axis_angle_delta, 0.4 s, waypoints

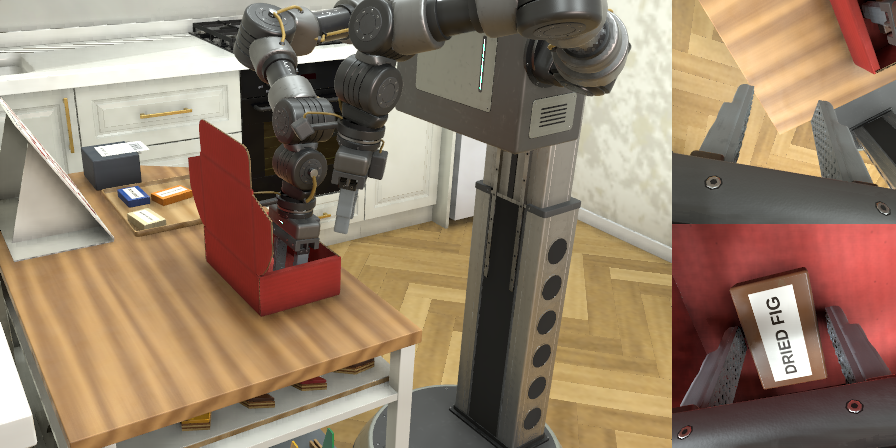R 518 24 20, 12 -1 -99, -6 -100 0, 61. L 522 205 202, 10 -11 -99, -69 -72 1, 45. Base. Camera 1123 1066 657, -51 -76 -41, -83 56 1

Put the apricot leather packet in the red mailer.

right position: -0.1 -1.3 8.3; rotation: -0.36 -0.45 0.82 0.7
left position: 0.0 0.0 0.0
base: 0.0 0.0 0.0
